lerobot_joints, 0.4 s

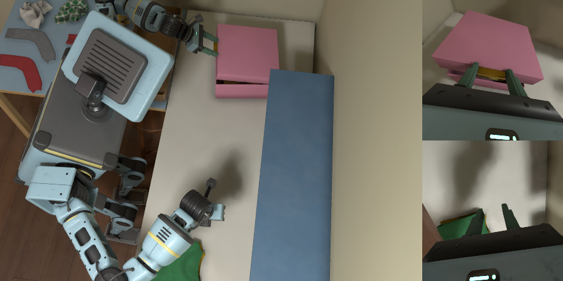R joints 130 54 -86 111 95 -85 -34, 517 -228 993, 21 17 -96, 98 0 21, 40. L joints 142 112 -108 140 51 -56 46, 432 468 969, 80 10 -59, 12 -99 0, 60. Torso joints 366. Base. Camera 578 -639 2399, -7 43 -90, 99 13 -1
{"right_j1.pos": 130.2, "right_j2.pos": 53.9, "right_j3.pos": -86.0, "right_j4.pos": 110.5, "right_j5.pos": 95.3, "right_j6.pos": -84.5, "right_j7.pos": -33.8, "right_grip.pos": 37, "left_j1.pos": 142.2, "left_j2.pos": 111.6, "left_j3.pos": -108.2, "left_j4.pos": 140.2, "left_j5.pos": 51.0, "left_j6.pos": -56.0, "left_j7.pos": 45.8, "left_grip.pos": 55, "t1.pos": 366.3, "forward.pos": 0.0, "left.pos": 0.0, "turn_left.pos": 0.0}

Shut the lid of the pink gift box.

{"right_j1.pos": 130.4, "right_j2.pos": 53.9, "right_j3.pos": -85.9, "right_j4.pos": 110.4, "right_j5.pos": 95.4, "right_j6.pos": -84.7, "right_j7.pos": -33.8, "right_grip.pos": 37, "left_j1.pos": 139.3, "left_j2.pos": 112.6, "left_j3.pos": -111.7, "left_j4.pos": 140.7, "left_j5.pos": 45.2, "left_j6.pos": -52.2, "left_j7.pos": 47.8, "left_grip.pos": 53, "t1.pos": 365.3, "forward.pos": 0.0, "left.pos": 0.0, "turn_left.pos": 0.0}
